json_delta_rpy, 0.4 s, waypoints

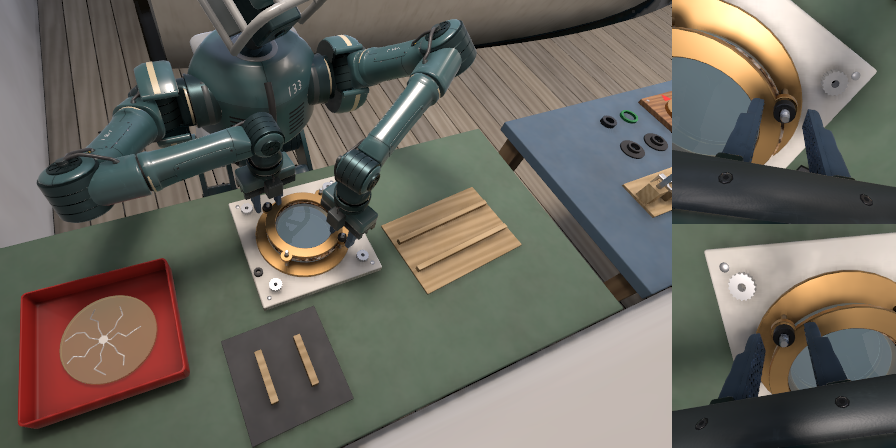R 300 -62 938, -1 0 -100, -15 99 1, 38. L 428 64 935, 1 -1 -100, 93 36 0, 38. Base. Camera 787 -193 1652, -45 30 -84, 39 91 11

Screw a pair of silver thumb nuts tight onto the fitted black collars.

{"right": {"position": {"x": -20.9, "y": -23.7, "z": 20.0}, "rotation": {"roll": 0.1, "pitch": -0.1, "yaw": 28.8}}, "left": {"position": {"x": 20.9, "y": 23.7, "z": 20.0}, "rotation": {"roll": 0.7, "pitch": 0.0, "yaw": -20.9}}}
